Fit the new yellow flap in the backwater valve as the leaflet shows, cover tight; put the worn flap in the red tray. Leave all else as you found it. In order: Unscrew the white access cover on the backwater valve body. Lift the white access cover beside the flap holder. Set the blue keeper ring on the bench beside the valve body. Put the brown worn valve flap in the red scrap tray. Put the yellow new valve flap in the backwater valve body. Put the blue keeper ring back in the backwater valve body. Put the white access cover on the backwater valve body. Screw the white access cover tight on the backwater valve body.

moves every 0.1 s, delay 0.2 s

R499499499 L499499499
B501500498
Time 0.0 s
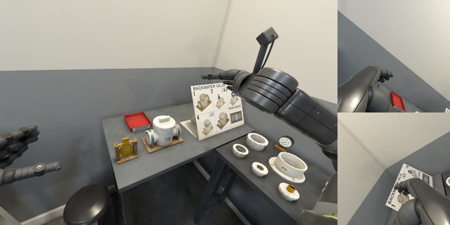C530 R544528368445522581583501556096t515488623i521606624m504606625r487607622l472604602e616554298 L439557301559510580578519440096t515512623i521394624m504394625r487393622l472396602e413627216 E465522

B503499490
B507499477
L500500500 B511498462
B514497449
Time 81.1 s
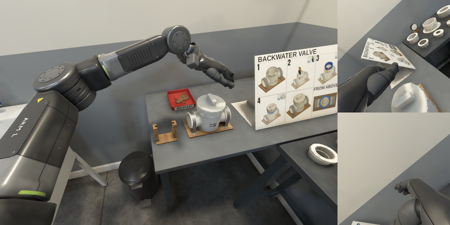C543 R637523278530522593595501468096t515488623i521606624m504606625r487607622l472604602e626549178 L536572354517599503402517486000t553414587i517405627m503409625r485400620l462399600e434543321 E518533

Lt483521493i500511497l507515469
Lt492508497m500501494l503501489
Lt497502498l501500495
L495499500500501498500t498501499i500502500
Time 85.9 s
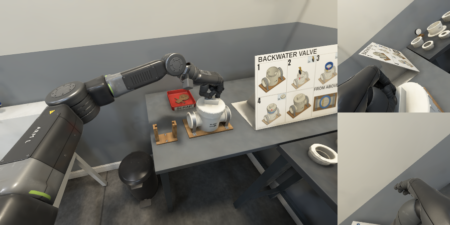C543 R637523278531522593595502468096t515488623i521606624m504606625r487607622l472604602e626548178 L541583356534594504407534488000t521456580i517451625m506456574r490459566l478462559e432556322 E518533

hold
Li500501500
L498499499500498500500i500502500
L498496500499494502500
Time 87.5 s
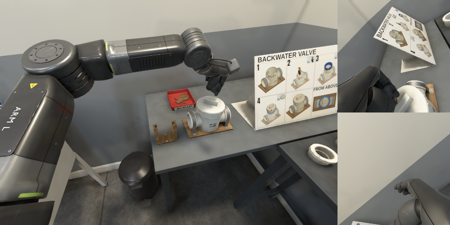C543 R637524278531522593595501468096t515488623i521606624m504606625r487607622l472604602e626549178 L539576356507600505425509435000t521456580i517452624m506456574r490459566l478462559e440531319 E518533

L493498496496488504500
hold
hold
L499499499500500500500
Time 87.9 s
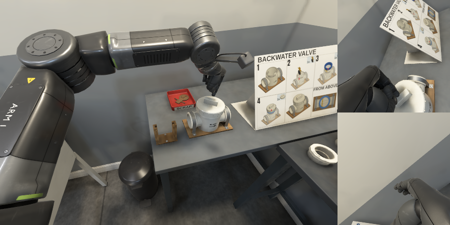C543 R637524278531522593595501468096t515488623i521606624m504606625r487607622l472604602e626549178 L536575354500600500439500421000t521456580i517452624m506456574r490459566l478462559e443527317 E518533

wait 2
Lt500500505i499492503m500500502
Lt497508526i498468505m499496513r500500509l500500503
Lt496532540i500441496m498468536r498488532l500499519
Lt496562530i504431481m498435536r497444547l496472543
Lt496569503i503450478m499423517r495416528l491431534
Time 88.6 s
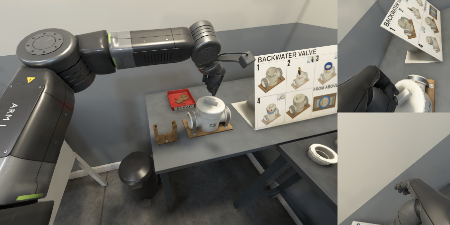C543 R637524278530522593595502468096t515488623i521606624m504606625r487607622l472604602e626549178 L536575354500600500439500421000t520456589i516440628m506456579r490460568l478462560e443526317 E518533

Lt499550486i504476485m500448499r499431506l491417501
Lt497523487i502493494m500477494r502466492l496446484
Lt500507493m500490496r502486492l501480485
Lt500500499i501501501m500498500r501496499l502497498
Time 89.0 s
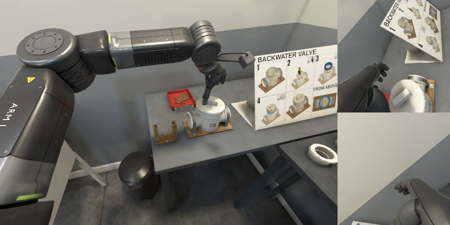C543 R637524278530522593595501468096t515488623i521606624m504606625r487607622l472604602e626549178 L536575354500600500439500421096t515529614i519372609m504379612r486384612l470398602e443526317 E518533

L498504500t501495504i500505504m500503504r500502503l502501501
L498512500i500505504r500503504e501502501
L498522500t500496504i500505504m500505504r500505504l501503503
L499526499t500497503i500504504m500505504r500504503
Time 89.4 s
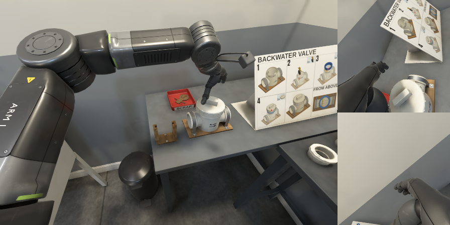C543 R637524278530522593595501468096t515488623i521606624m504606625r487607622l472604602e626549178 L536575354500600500439500421096t515534609i521372609m504373611r488373608l470379588e443526317 E518533

L499526499t500497502i500504504l501502502
L499520499l500501501
L498513499t500500499i500502501
Lt500496502i500504502m500502500
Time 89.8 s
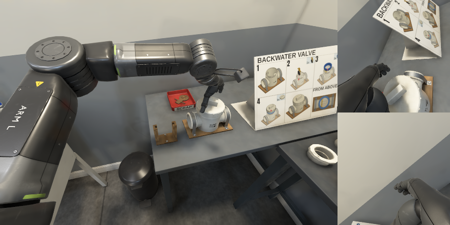C542 R637524278531522593595501468096t515488623i521606624m504606625r487607622l472604602e626549178 L536585354500600500439500421096t515529614i521378614m504379616r488378612l472382591e443530319 E518533

Lt500498501i500501500m500500499
Li500502501m500502500r500505504l500505504
Lt500503498i500499500m500499500l500504504
L499499500t500498502i500505504m500505504r500505503
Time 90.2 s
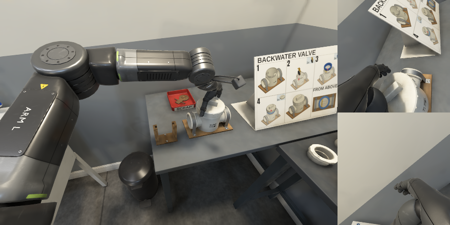C542 R637524278531522593595501468096t515488623i521606624m504606625r487607622l472604602e626548178 L536589354500600500439500421096t515525615i521382616m504381616r488379613l471383592e443532319 E518533

Lt500490506i500511507m500510507r500508505l501506505
Lt500489507i500513508m500512508r500512505l501510507
Lt500491506i500513506m500512505r500512504l500510507
Lt500493504i500502501m500511502r500510502l500506504
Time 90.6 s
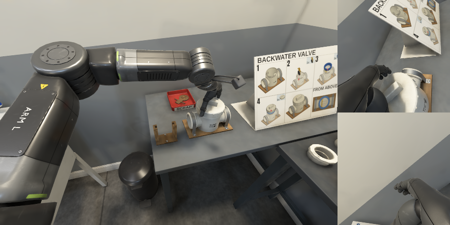C542 R637524278531522593595501468096t515488623i521606624m504606625r487607622l472604602e626549178 L536589354500600500439500421096t515523617i521386620m504385620r488386617l472388597e443532319 E518533

Lt500495502i500503501m500501500r500504501
Lt501479505i500511504m500503501l500503501
Lt501464505i500520505m500508501l500502501
Lt502454504i499526506m500513501
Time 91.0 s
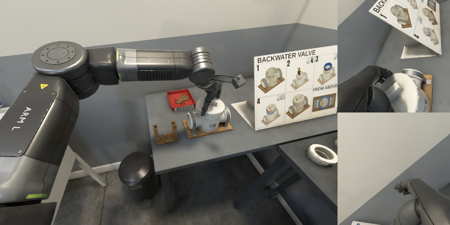C542 R637524278530522593595502468096t515488623i521606624m504606625r487607622l472604602e626549178 L536588355500600500439500421096t515516621i521391623m504393625r488398622l472398603e443532319 E518533

Lt502456503r500502500
Lr500506501
Lr500506501
hold
hold
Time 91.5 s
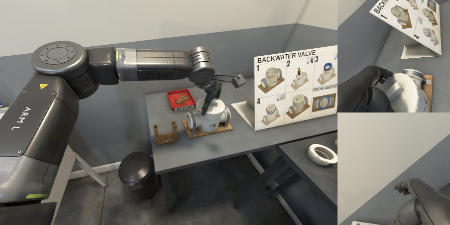C542 R637524278531522593595501468096t515488623i521606624m504606625r487607622l472604602e626549178 L536588355501600500439501421096t515514622i521392623m504394625r487400622l472399604e443532319 E518533

L498502499500504501500
L498502499500507501500
L499502499500509501500
L499502498500509500500
L499502498500510500500t498456503
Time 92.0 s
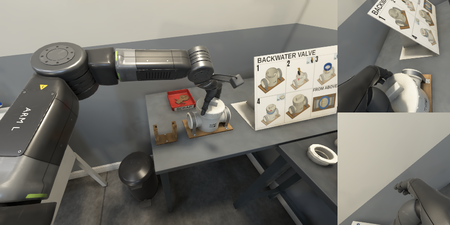C542 R637524278530522593595501468096t515488623i521606624m504606625r487607622l472604602e626549178 L536588355500600500435500424096t517514622i520392623m503395625r487400622l472399604e442532320 E518533

L499502498500510500500e497503501
L499502498500510501500t495456503i501525506m502511501
L499502498500511501500
L499502498500511500500t493456503
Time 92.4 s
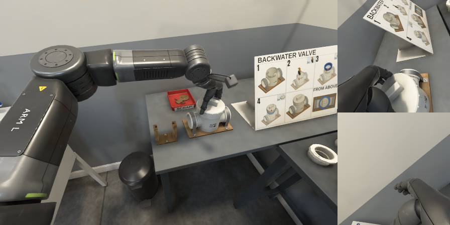C543 R637524278530522593595501468096t515488623i521606624m504606625r487607622l472604602e626548178 L536588355501600500427501432096t518514622i519392623m502395625r487401622l472399604e441534320 E518533

L499502498500511500500
L499502498500509500500
L499502498500508501500t491456503i502525506m503511501r502503500
L499502498500507501500
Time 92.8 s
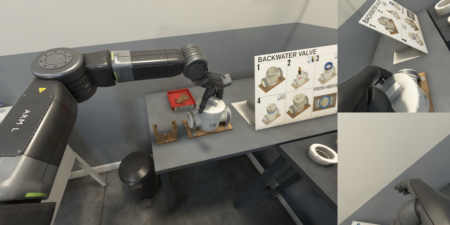C543 R637523278531522593595501468096t515488623i521606624m504606625r487607622l472604602e626549178 L536588355500600500420501440096t518514622i519392623m502395626r487401622l472399604e440535320 E518533

L499502498500506501500t489456503
L498502498500506500500
L498502498500506500500
L498502498500508500500
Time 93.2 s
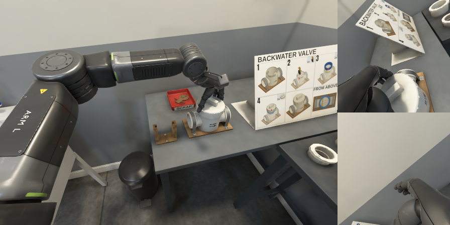C543 R637524278531522593595502468096t515488623i521606624m504606625r487607622l472604602e626549178 L536588355500600500417500444096t515515622i521393623m504395626r488400622l472399604e440536320 E518533

L498502498500509501500
L498502498500509501500
L499502498500508501500
L498502498500507500500
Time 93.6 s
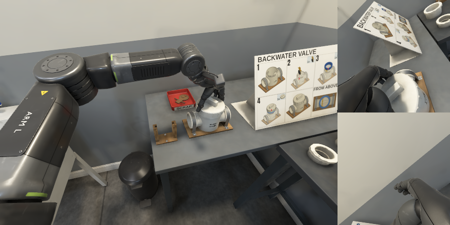C543 R637524278530522593595501468096t515488623i521606624m504606625r487607622l472604602e626549178 L536588355500600500413500450096t515514622i520392623m503395626r487400622l472399604e439538321 E518533

L498502498500506500500r501502500
L498502498500507501500
L499502498500507501500t489456503
L499502498501507501500
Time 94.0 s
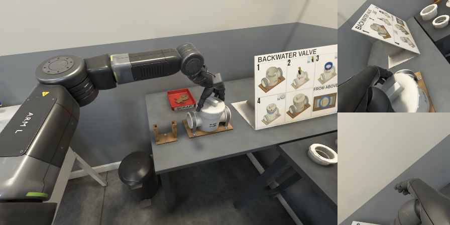C543 R637524278530522593595501468096t515488623i521606624m504606625r487607622l472604602e626549178 L536587355501600500411500454096t517514622i520392623m503395626r487400622l472399604e439539321 E518533

L499502497501507500500t488456502m503511500r502500500
L498502497500508500500
L498502498500508500500t487457502i502525506r502501500
L499502498500508501500t486457502i503526506m504511501r501504501
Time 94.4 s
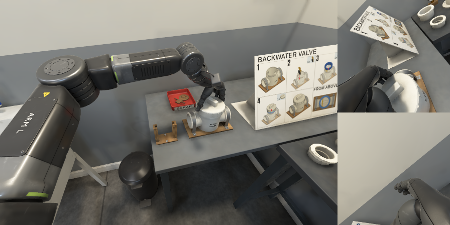C543 R637523278531522593595501468096t515488623i521606624m504606625r487607622l472604602e626549178 L536587355500600500410501457096t517514622i519392623m503395626r488400622l472399604e439539321 E518533

L499499499500500500500
hold
Lt486457502i501524506
Lr501505501
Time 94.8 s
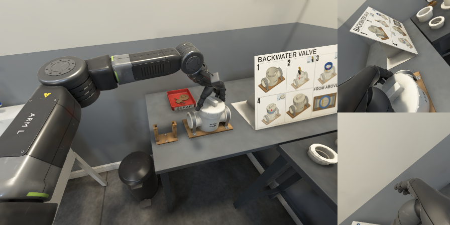C543 R637524278530522593595502468096t515488623i521606624m504606625r487607622l472604602e626549178 L536587355501600499411500455096t514514622i522393624m504395626r488400622l472399604e439539321 E518533

hold
Lt495464504i500520505m502509501
Lt495485503i500508502m501504500r500502500
Lt499500500i500499500m500499500r500499500
Lt499501499m500499499r500498500l500499499
Lt499501499i500498499m500498499r500498500l500498498
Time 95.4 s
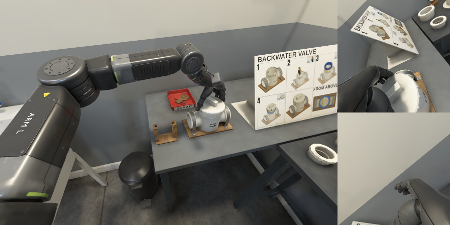C543 R637524278531522593595501468096t515488623i521606624m504606625r487607622l472604602e626549178 L536587355501600500410500456096t515515622i522393624m504395626r488400622l472399604e439539321 E518533

Lt499501499i501497499m500497499r500497500l500496498
Lt499503498i501492496m500495498r500495499l500494497
Lt500507496i500490493m500490494r500489495l500489493
Lt502511493i499487490m500490492r500482490l499485488
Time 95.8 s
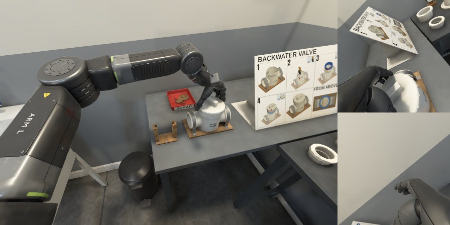C543 R637523278530522593595501468096t515488623i521606624m504606625r487607622l472604602e626549178 L536587355501600500409500458096t515517621i521391623m504392625r488398622l472397603e439540321 E518533

Lt504511493i499492493m501489492
Li500494495m501492494r500491494
Lr499495496
Lt501501500i500499499l500498498
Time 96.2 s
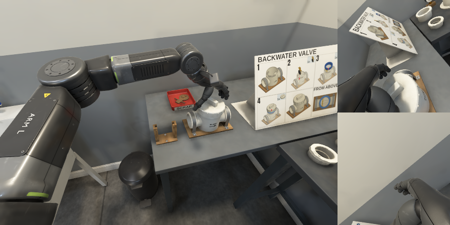C543 R637523278530522593595501468096t515488623i521606624m504606625r487607622l472604602e626549178 L536587354500600500409500458096t517528614i521378614m504381617r488380614l471383592e439540321 E518533

Lt501500499
Lt496499499
Lt496499499
L499498500
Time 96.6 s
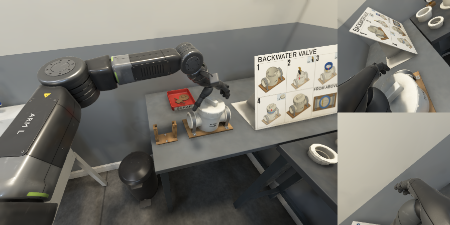C543 R637523278531522593595501468096t515488623i521606624m504606625r487607622l472604602e626549178 L536587354501600500409500458096t519531613i521376612m504376613r487376610l471380589e439540321 E518533

L499491500
L498482499
L498473499502499496500
L497469498505497491500
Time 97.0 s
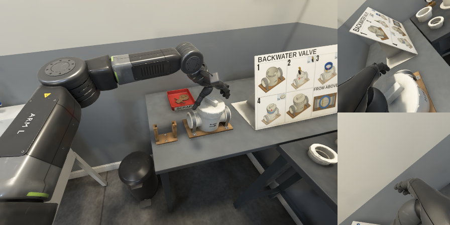C543 R637524278530522593595501468096t515488623i521606624m504606625r487607622l472604602e626549178 L536587355500600499409500458096t515531612i521376612m504376613r487376610l471380589e439540321 E518533

L496470498507495487500e477490495
L495471497509494484500
L494474496509494484500
L493476495510494484500
